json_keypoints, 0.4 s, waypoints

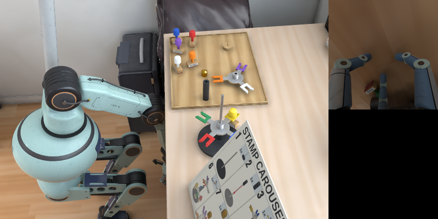R 332 60 31, -4 0 -100, 89 46 -3, 62, tips 0 -39 147, 34 20 147, -34 19 147. Base. Camera 252 -887 1644, 6 67 -74, 98 -17 -7
{"arm": {"points": [335.7, 60.1, 150.7, 295.1, 41.2, 32.1, 367.9, 78.8, 29.5], "thumb": [0.0, -38.9, 146.5], "index": [33.9, 19.6, 146.6], "middle": [-33.9, 19.4, 147.0]}, "base": [0.0, 0.0, 0.000]}

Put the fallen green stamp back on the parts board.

{"arm": {"points": [343.6, -45.3, 139.0, 302.0, -50.8, 19.3, 383.3, -38.9, 18.7], "thumb": [0.0, -39.0, 146.5], "index": [34.0, 19.7, 146.6], "middle": [-34.0, 19.3, 147.0]}}
